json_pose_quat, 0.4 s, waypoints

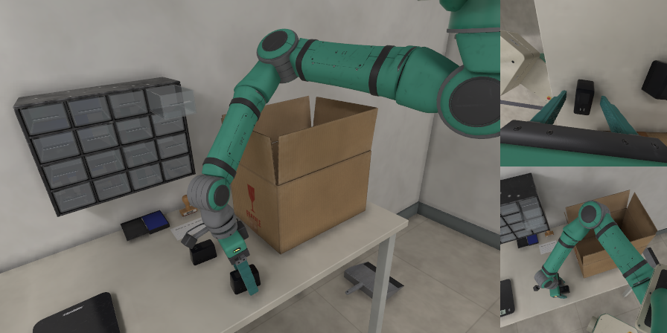R 56 449 27, 13 -18 -97, 80 60 0, 84. Camera -505 265 603, 88 23 -41, 22 -97 -7
{"arm": {"position": [0.056, 0.449, 0.027], "rotation": [0.100, 0.446, 0.888, -0.052], "gripper": 0.084}}

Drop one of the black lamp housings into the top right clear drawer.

{"arm": {"position": [0.055, 0.450, 0.027], "rotation": [0.100, 0.442, 0.890, -0.051], "gripper": 0.044}}
